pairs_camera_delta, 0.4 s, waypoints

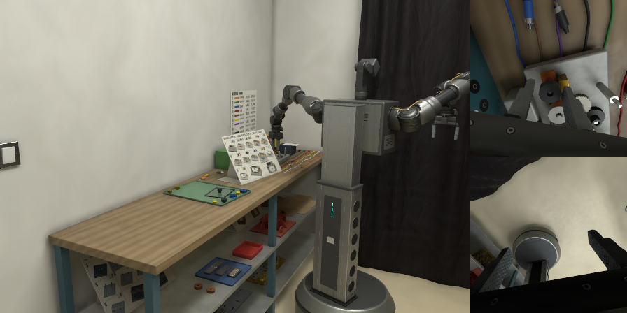R 1235 -118 2289, 0 98 20, 70 14 -70, 110. L 303 -65 2909, 1 98 21, 62 16 -77, 40. Base. Camera 612, 0 -98 -20

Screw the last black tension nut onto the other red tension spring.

R: position x=+0 y=+0 z=+0 | L: position x=+10 y=-44 z=-16 rotation rx=+0.0 ry=-1.4 rz=-0.3 | base forward=+0 left=+0 turn_left=+0.0
